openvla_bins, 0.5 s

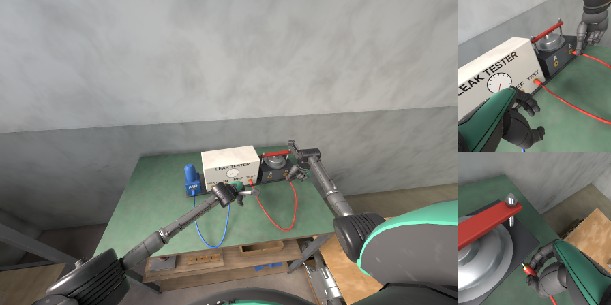R 317 136 803, -44 70 56, 79 0 61, 9, tips 15 34 124, 22 61 124, 7 57 124, -10 43 56, -22 41 50. L 57 210 680, 26 75 61, -12 65 -75, 27, tips 15 -26 124, 23 -68 126, 6 -68 125, -10 -40 66, -22 -39 59. Base. Camera 1502, 0 -76 -65

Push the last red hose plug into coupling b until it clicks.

128 127 129 128 128 128 0 127 122 132 128 131 130 128 131 130 128 128 128 128 128 128 128 128 128 128 128 128 73 128 128 128 128 128 128 128 128 128 128 128 128 128 128 128 128 128 128
